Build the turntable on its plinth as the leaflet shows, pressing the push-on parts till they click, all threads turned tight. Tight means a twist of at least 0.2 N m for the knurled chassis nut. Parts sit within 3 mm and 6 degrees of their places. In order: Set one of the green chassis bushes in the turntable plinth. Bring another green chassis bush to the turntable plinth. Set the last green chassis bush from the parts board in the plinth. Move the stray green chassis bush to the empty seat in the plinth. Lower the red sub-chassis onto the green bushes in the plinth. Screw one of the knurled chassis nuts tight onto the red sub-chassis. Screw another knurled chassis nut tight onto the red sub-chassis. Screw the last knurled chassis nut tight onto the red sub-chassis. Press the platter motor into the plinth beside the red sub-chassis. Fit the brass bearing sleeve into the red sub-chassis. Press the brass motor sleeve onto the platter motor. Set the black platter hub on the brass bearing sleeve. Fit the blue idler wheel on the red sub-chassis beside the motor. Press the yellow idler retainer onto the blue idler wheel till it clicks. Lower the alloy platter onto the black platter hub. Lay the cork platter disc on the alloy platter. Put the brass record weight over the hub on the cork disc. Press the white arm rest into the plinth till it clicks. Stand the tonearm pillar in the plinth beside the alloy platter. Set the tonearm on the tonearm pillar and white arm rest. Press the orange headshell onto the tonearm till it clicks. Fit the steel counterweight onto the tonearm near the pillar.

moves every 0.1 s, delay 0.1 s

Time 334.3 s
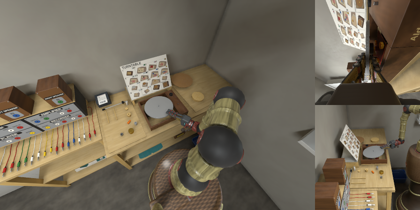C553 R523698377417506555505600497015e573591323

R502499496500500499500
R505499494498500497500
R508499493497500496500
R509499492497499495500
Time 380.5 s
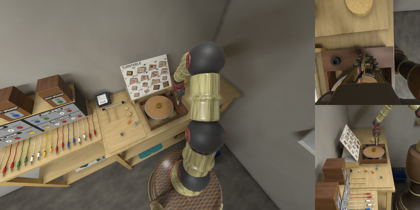C553 R546694406518598509543500410013e537550328

hold
hold
hold
hold
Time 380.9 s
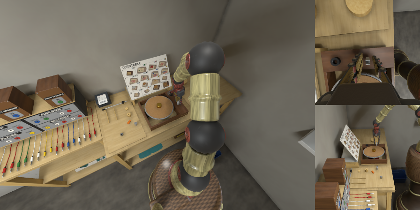C553 R546694405518598508543500410038e537550327

hold
R498493498
R496482497
R485475492500495501500
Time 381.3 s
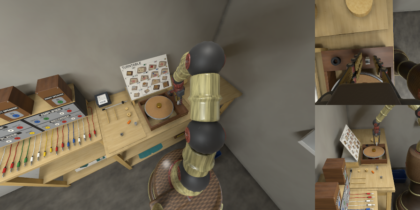C554 R546691405518598508543500410038e536549325

R470475484499488501500
R458482478497483501500
R452490477496479501500
R450497477496477502500
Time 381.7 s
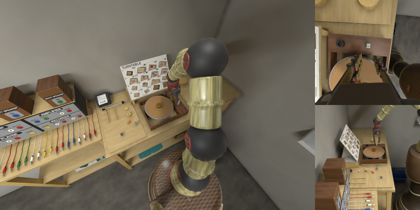C553 R530684397515598509563498423038e531543317

R451501476497477502500
R451501476497479503500
R451501475496479503500
R451501475496479502500
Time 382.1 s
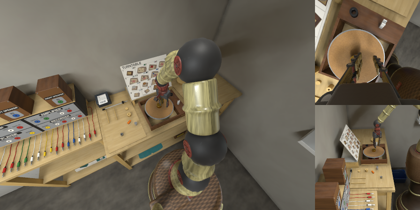C553 R508684387510599509585496447038e524541311

R451502475496479502500
R451502475496479503500
R452502476496479503500
R452501476497479502500
